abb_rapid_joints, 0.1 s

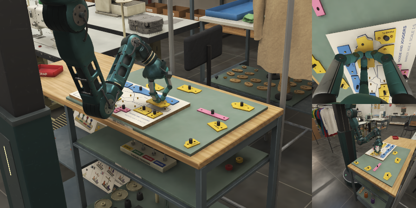R joints -19 10 122 -35 -100 -143, 449 49 65, 7 -5 -100, -82 57 -8, 6, tips 0 -11 152, 10 6 152, -10 6 152. Torso joints 635. Base. Camera -479 -1097 725, 56 71 -42, 77 -64 -5
MoveAbsJ [-18.8,10.2,122.0,-35.3,-99.7,-142.9], vmax, fine, tool0;
g_MoveTo 6.3;
Set_thumb [0.0,-10.9,151.6];
Set_index [10.4,6.0,151.6];
Set_middle [-9.9,5.7,151.7];
Set_torso [635.0];
Set_base [0.0,0.0,0.0];

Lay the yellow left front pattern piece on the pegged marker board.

MoveAbsJ [-18.5,9.3,121.1,-34.7,-98.0,-142.3], vmax, fine, tool0;
g_MoveTo 0.0;
Set_thumb [0.0,1.1,144.8];
Set_index [-5.2,-3.0,141.6];
Set_middle [5.8,-3.3,141.0];
